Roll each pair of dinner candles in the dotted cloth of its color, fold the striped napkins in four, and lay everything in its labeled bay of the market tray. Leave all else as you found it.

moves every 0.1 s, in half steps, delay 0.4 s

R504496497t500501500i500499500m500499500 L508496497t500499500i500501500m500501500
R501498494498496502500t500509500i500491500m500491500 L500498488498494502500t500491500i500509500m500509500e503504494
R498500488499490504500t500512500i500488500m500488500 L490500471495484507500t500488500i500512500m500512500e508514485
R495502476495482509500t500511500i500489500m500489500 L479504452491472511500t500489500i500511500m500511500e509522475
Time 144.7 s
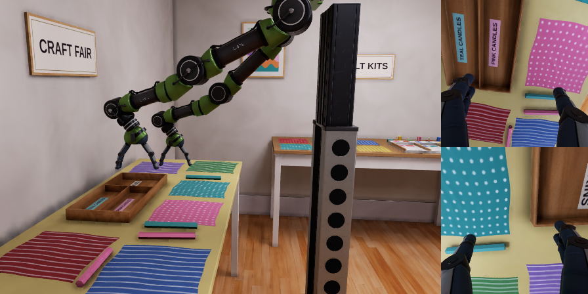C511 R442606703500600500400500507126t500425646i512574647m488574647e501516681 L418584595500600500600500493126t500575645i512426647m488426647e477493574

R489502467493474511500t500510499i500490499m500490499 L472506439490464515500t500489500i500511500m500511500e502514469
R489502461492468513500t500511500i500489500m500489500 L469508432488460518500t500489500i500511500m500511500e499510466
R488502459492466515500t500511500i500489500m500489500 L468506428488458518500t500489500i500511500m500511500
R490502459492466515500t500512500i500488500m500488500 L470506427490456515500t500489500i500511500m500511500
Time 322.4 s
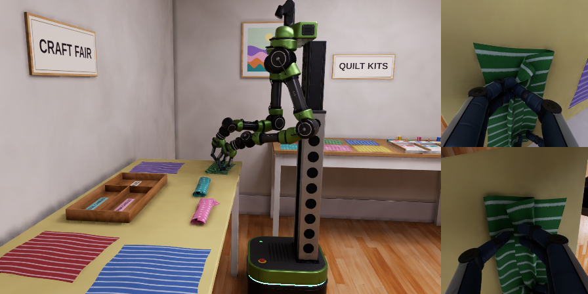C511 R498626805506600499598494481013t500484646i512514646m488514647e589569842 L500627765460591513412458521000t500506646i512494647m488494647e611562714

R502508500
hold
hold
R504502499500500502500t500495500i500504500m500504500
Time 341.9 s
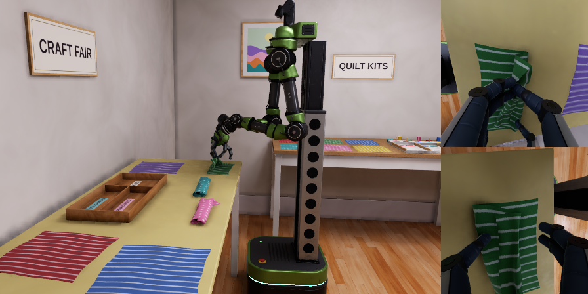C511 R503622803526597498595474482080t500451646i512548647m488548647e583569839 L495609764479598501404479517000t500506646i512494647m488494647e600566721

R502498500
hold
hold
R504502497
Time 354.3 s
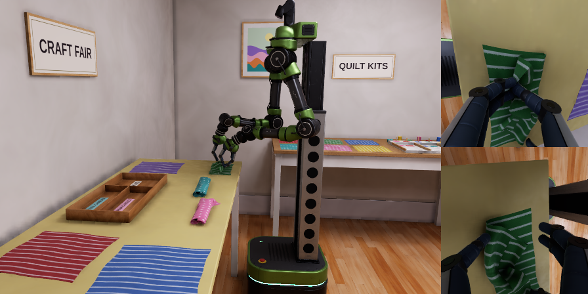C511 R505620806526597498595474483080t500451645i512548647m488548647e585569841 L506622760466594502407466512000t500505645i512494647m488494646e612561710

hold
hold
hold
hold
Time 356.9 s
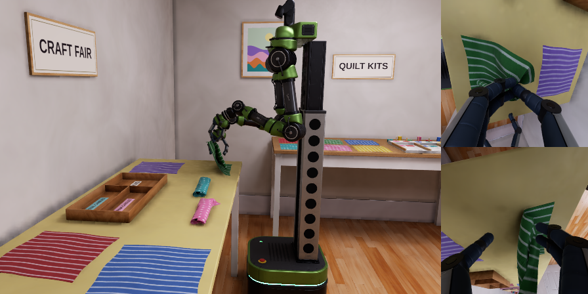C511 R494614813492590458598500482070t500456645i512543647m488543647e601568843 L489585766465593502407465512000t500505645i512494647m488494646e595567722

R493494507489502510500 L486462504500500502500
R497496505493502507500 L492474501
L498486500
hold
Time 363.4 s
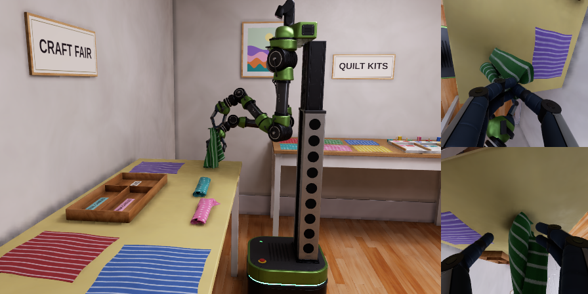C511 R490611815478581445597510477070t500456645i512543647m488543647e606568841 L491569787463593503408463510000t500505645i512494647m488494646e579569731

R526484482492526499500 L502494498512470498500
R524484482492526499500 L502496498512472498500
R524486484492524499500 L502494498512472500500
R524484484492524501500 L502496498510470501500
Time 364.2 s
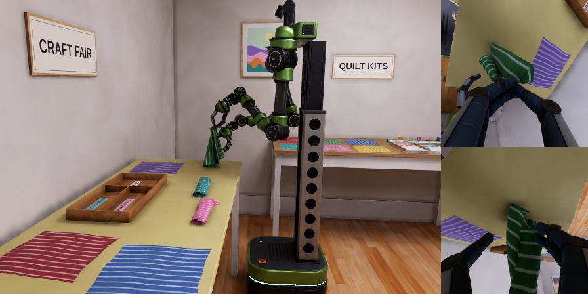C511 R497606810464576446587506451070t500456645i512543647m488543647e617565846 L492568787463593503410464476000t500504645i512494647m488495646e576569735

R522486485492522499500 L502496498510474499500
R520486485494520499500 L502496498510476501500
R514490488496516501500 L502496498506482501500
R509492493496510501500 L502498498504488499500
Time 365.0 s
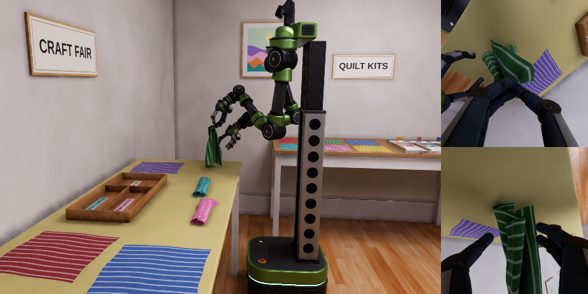C511 R504602805450571450571500429070t500456645i512543647m488543647e622561858 L492567786462593502422470445000t500504645i512494647m488495646e572569740

hold
hold
hold
hold
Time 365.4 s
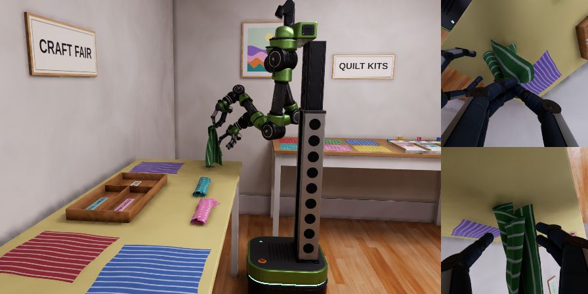C511 R504601805449571451570500428070t500456645i512543647m488543647e621561859 L492567786463593502423470443000t500504645i512494647m488495646e572569740

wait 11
R499500496t500505500i500495500m500495500
R497504492
R492508489500502500500t500505500i500495500m500495500
R488510486498504500500t500505500i500495500m500495500
R488510484t500505500i500495500m500495500
R487510482498504498500t500501500i500499500m500499500
R487512482t500505499i500496499m500496499
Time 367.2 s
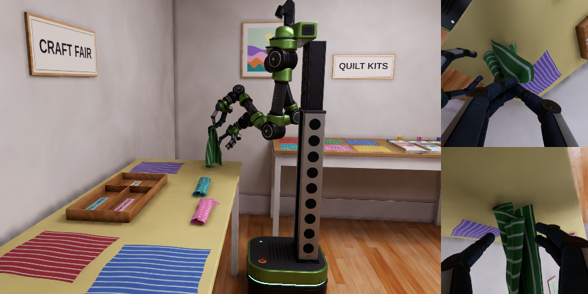C511 R504602805449571451570500428064t500459646i512540647m488540647e621561859 L492567786463593502423470443000t500504645i512494647m488495646e572569740

R485512482500504498500t500502500i500498500m500498500
R485512482t500506499i500495499m500495499
R485512482500504500500t500500501i500500501m500500501
R488510484t500499500i500500501
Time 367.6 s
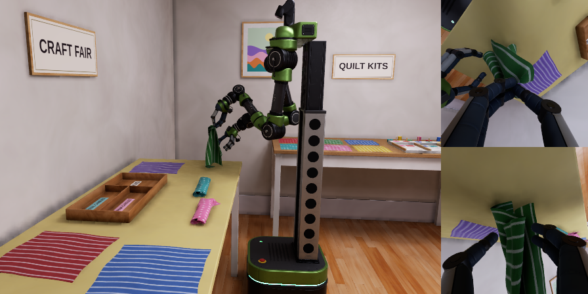C511 R501604802448570451568499427054t500464646i512535647m488535647e618563858 L492567786463593502423470443000t500504645i512494647m488495646e572569740

R490510485500504500500m500501500
R494506489t500499500
R497504492
hold
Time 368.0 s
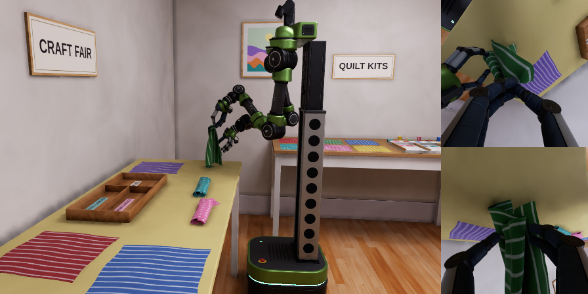C511 R498606799448571452566498425048t500467645i512533646m488533647e612565857 L492567786463593502423470443000t500504645i512494647m488495646e572569740

hold
hold
R502498498t500504500i500495499m500496500
Rt500505500i500494499
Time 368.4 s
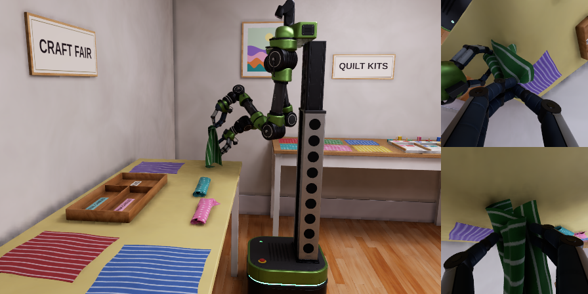C511 R497607797447571453565498424050t500466645i512533647m488533646e610565856 L492567786463593502423470443000t500504645i512494647m488495646e572569740

R499500496t500505500m500496500
R499500496t500505500i500495500m500496500
Rt500505500i500496500m500496500
R501498496t500505500i500496500m500496500
Rt500505500i500496500m500496500
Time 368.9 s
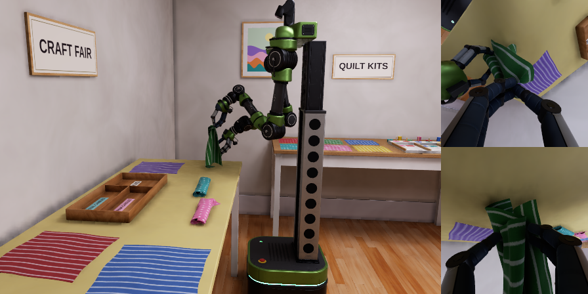C511 R497607797447571453565498424043t500469646i512529646m488530646e610565856 L492567786463593502423470443000t500504645i512494647m488495646e572569740

Rt500505500i500496500m500496500
Rt500505500i500496500m500496500
Rt500505500i500496500m500496500
Rt500505500i500496500m500496500
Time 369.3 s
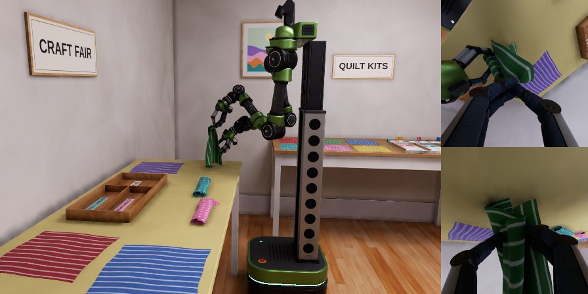C511 R496607796447571453565498424033t500475645i512524646m488526646e610566856 L492567786463593502423470443000t500504645i512494647m488495646e572569740

Rt500505500i500496500m500496500
Rt500505500i500496500m500496500
Rt500505500i500496500m500496500
Rt500505500i500496500m500496500
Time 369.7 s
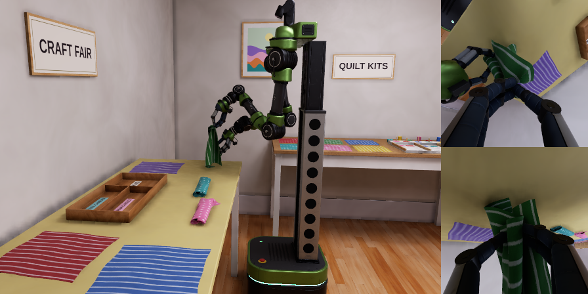C511 R496607796447571453565498424023t500481645i512520646m488521646e610566856 L492567786463593502423470443000t500504645i512494647m488495646e572569740

Rt500505500i500496500m500496500
Rt500505500i500496500m500496500
Rt500505500i500496500m500496500
Rt500505500i500496500m500496500
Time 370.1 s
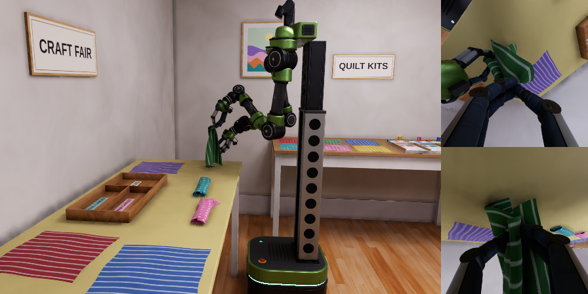C511 R496607796447571453565498424012t500487645i512516646m488517646e610566856 L492567786463593502423470443000t500504645i512494647m488495646e572569740

Rt500505500i500496500m500496500
Rt500505500i500496500m500496500
Ri500495500m500495500
Rt500504499i500494500
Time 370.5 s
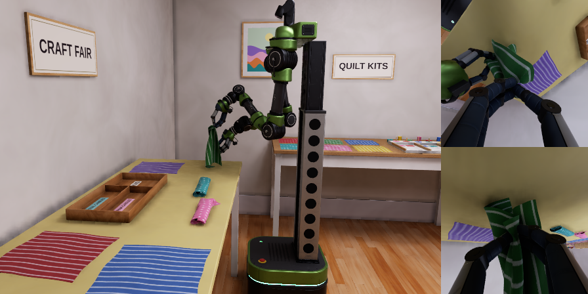C511 R496607796447571453565498424002t500493646i512511646m488512646e610566856 L492567786463593502423470443000t500504645i512494647m488495646e572569740

Ri500494500m500494500
Rt500503499i500493499m500493499
Ri500492499m500493499
Rm500492498
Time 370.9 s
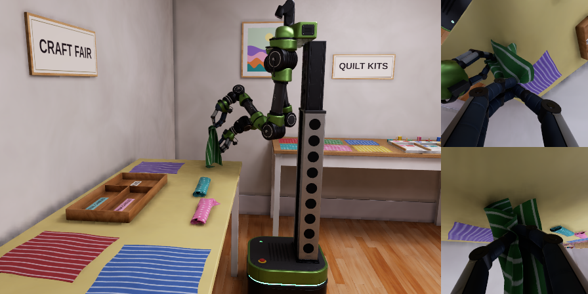C511 R496607796447571453565498424000t500495647i512509647m488510647e610566856 L492567786463593502423470443000t500504645i512494647m488495646e572569740

Rt500510495i500492496m500492496
Rt500517491i500487493m500488494
Rt500522488i500483491m500484492
Ri500483492
hold
R500496502502498500500 L502498498500502500500
R499488504506496499500 L499498492498506500500
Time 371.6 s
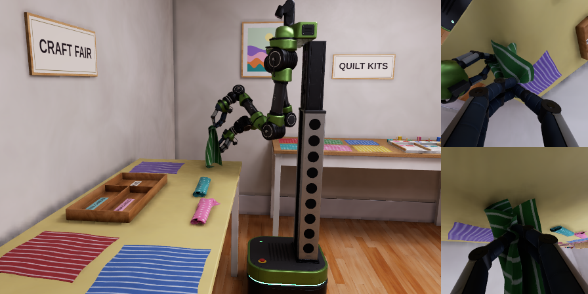C511 R496607796447571453565498424000t500494647i512506648m488507648e610566856 L492567786463593502423470443000t500504645i512494647m488495646e572569740

R497478508510494501500 L496498486496510501500
R495470511517492504500 L495496480494512501500
R494466513521490503500 L495496477494516501500
R492462515525488504500 L494496475494516501500
R492460515525488502500 L494496475494518501500
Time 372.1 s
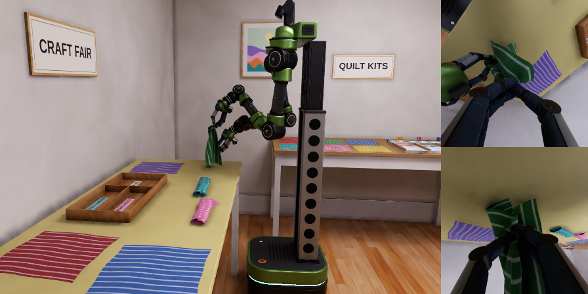C511 R496606797448572453566499425000t500494647i512505648m488507648e610566856 L491567786463593502422470445000t500504645i512494647m488495646e572569740

R492460515525488504500 L492494475492518501500
R492460513523488505500 L492496475492518501500
R492460513523488505500 L492496473492518501500
R492460511525488502500 L494496475494516501500
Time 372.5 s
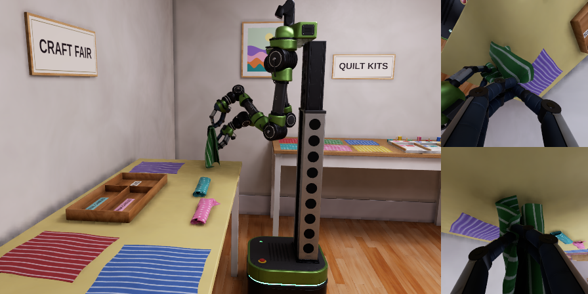C511 R495601800450576459571510430000t500494647i512505648m488507648e609566855 L490566782463593502418468453000t500504645i512494647m488495646e574569737

R492460511525488502500 L494494475494516501500
R491460509525488502500 L494496475494518501500
R491460507523488503500 L492496475492518501500
R491458505522486501500 L492496475492518501500
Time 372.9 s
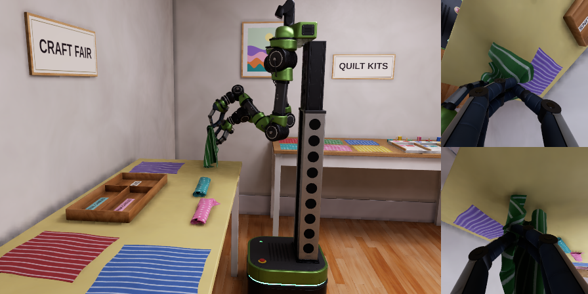C511 R493594802450580467575521438000t500494647i512505648m488507648e607567854 L488566778463593502413466464000t500504645i512495647m488494646e576569735

R490458503522486499500 L492494475492518501500
R490456503524486497500 L494494475494518501500
R490456501524486497500 L494496475494516501500
R490454497521486495500 L492496475494516503500
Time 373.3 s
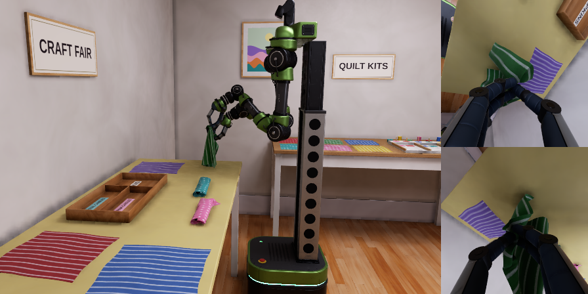C511 R491586804452584476580531449000t500494647i512505648m488507648e603568851 L486565773463593502410464476000t500504645i512495647m488494646e578569732

R492454497521486495500 L492496475492518503500
R489452495521486495500 L492496475492518501500
R489454495523486495500i500484492 L494496475492518501500
R489454495523486495500 L494494475492516501500
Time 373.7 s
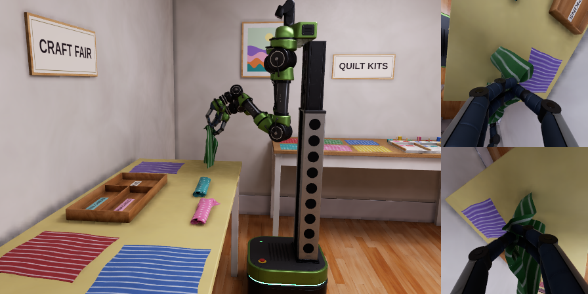C511 R489580805455588483584535459000t500494647i512505648m488507648e599568849 L485565769463593502408464486000t500504645i512495646m488494646e580569731

R491456495521486495500 L494494475494518501500
R491456495520486497500 L495494477494516501500
R492460497520486497500 L495496479494516501500
R493466497516490498500 L496496484494512501500
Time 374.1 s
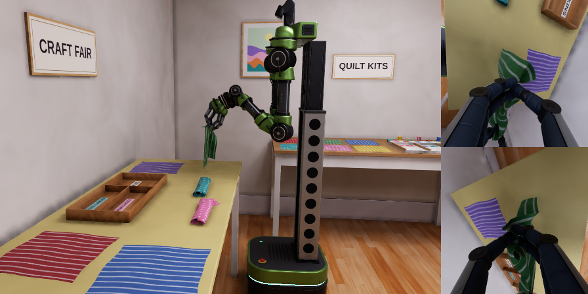C511 R487572804459591492588537471000t500494647i512505648m488507648e591569844 L483564764462593502407462498000t500504645i512495646m488494646e582569730

R498478498512492496500 L496498488496508501500i500512494
R500486498
L502500498500502500500
hold
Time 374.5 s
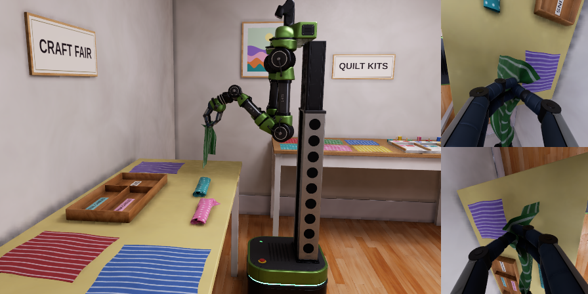C511 R485565804462592500591538483000t500494647i512505648m488507648e584569839 L482563760462593502408462508000t500504645i512495646m488494646e583569730

L502498500
L502498500
hold
hold
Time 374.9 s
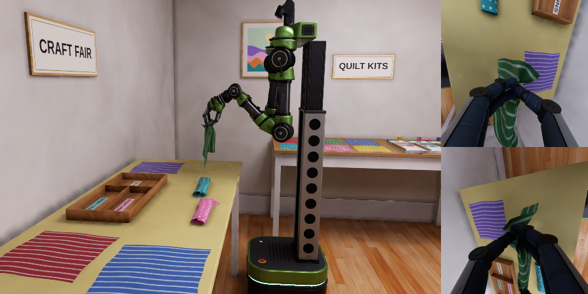C511 R485563804463593502592537487000t500494647i512505648m488507648e580569837 L481563759462593503408462511000t500504645i512495646m488494646e583569730

hold
hold
hold
hold
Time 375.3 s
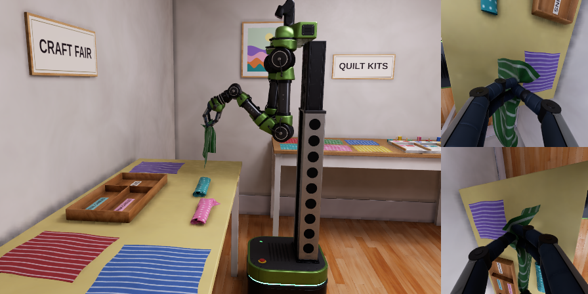C511 R485563804463593502592537487000t500494647i512505648m488507648e580569837 L481563759462593503408462511000t500504645i512495646m488494646e583569730

hold
R500500502 L500498500
R490504503 L492500501
R480508505 L480500501500498500500
R464514505 L464500503500496500500
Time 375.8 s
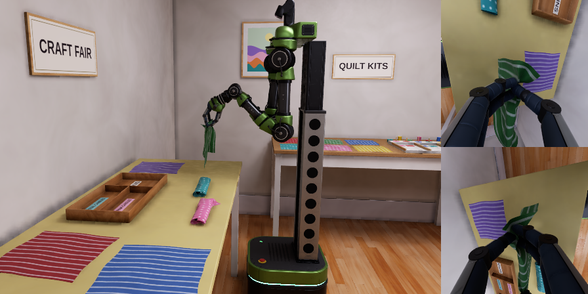C511 R485563804463593502592537487000t500494647i512505648m488507648e580569837 L481563759462593503408462511000t500504645i512495646m488494646e583569730

R452520507502498502500 L452502505502494500500
R445524510 L444502504502494500500
R443526510 L442502504502494500500
R443526510500498500500 L442502504502494500500
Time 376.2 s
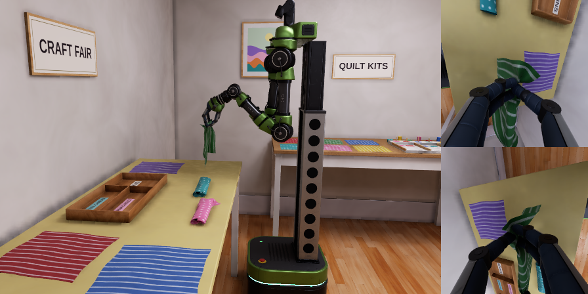C511 R482564804463593502592537487000t500494647i512505648m488507648e579569837 L479563759462593502408462510000t500504645i512495646m488494646e580569731

R445526508500496500500 L444502504502494502500
R449522507 L448502503502496502500
R454520507 L454502503502496502500
R467514507 L466500503
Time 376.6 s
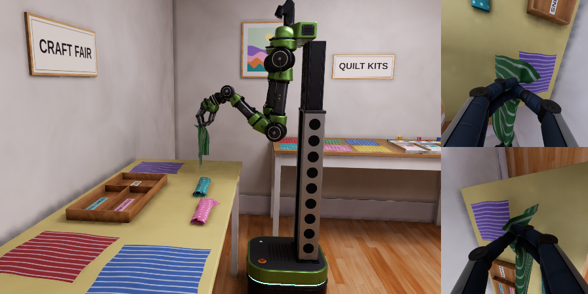C511 R474568805463593503592537488000t500494647i512505648m488507648e576569836 L471564760463593502407463507000t500504645i512495646m488494646e573569734

R479510505 L480500501
R496510503 L496506501500498500500
R510514501500498500500 L512512500500500498500
R524524499502498498500 L524524499
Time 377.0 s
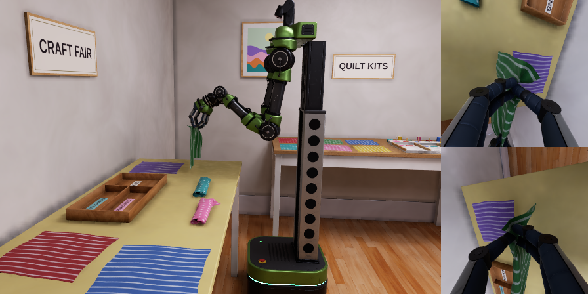C511 R463572807463593502592537490000t500494647i512505648m488507648e570568834 L460565761463593502407463504000t500504645i512495646m488495646e564568736

R532532497501500496500 L534532497499500496500
R538538499499500496500 L538538497499500496500
R538540499499500496500 L538538499499502494500
R540540498499500494500 L538538499
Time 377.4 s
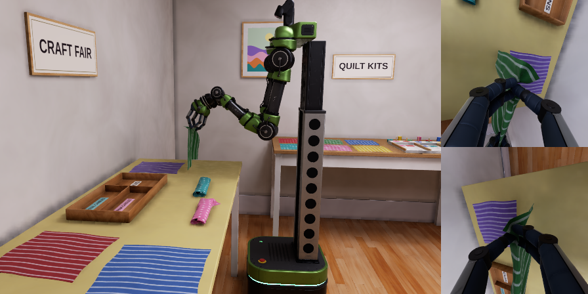C511 R462575807463593502592537490000t500494647i512505648m488507648e571568835 L459566761463593502407463503000t500504645i512495646m488495646e565568736

R538540497 L538540499499502494500
R538540499499500494500 L538540497
R538540499499500494500 L538540497499502494500
R540538498 L540538498
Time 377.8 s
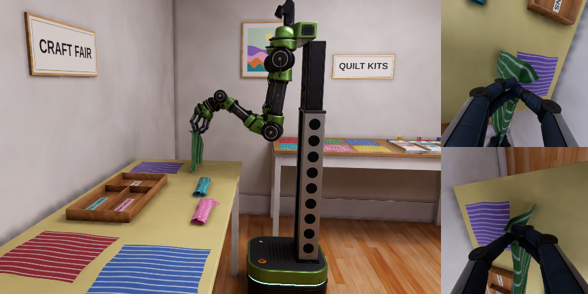C511 R468581807465594502593535490000t500494647i512505648m488507648e576569836 L464572760465594502406465503000t500504645i512495646m488495646e571569734

R540538498499500496500 L540538498499502494500
R540538498499500496500 L540536498
R540536498499500494500 L542536498499500494500
R542536498499500494500 L542536498499500494500
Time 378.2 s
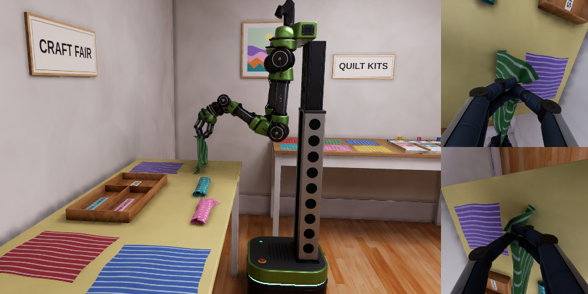C511 R474588806468595502594532490000t500494647i512505648m488507648e582569839 L471579760468595502405468505000t500504645i512495646m488495646e578569732

R544534496499500494500 L542534498499502494500
R546532495501500494500 L546532495499502494500
R546530497501500494500 L548530497499502494500
R548526497499500494500 L548526497499502494500
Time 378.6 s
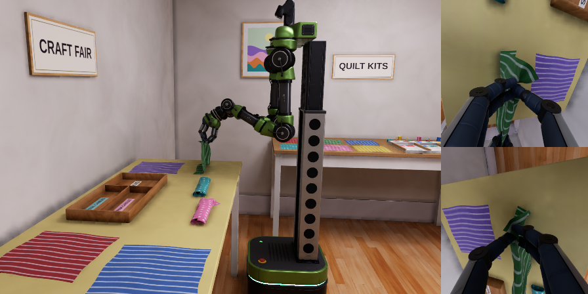C511 R481595806471596502595529490000t500494647i512505648m488507648e588569842 L478586760471596502404471505000t500504645i512495646m488495646e586569729

R550524499499500494500 L550524497499502494500
R550522497499500494500 L550522497499502494500
R552520497499500494500 L552520497499502494500
R552518497499500494500 L552518497499504494500
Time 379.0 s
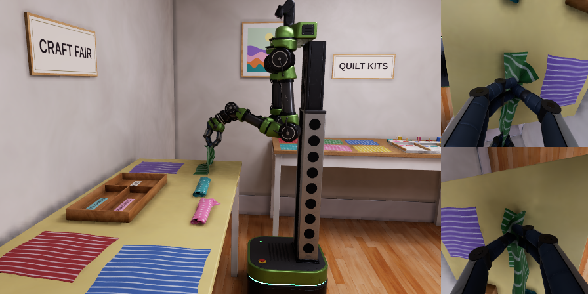C511 R488601805474597502596526490000t500494647i512505648m488507648e593569845 L485592759475597501404474506000t500504645i512496646m488495646e593568726

R552518498499500492500 L552516497499504494500
R548516497 L548516497499502494500
R544514498499500494500 L544514498499502494500
R534508497 L534510497
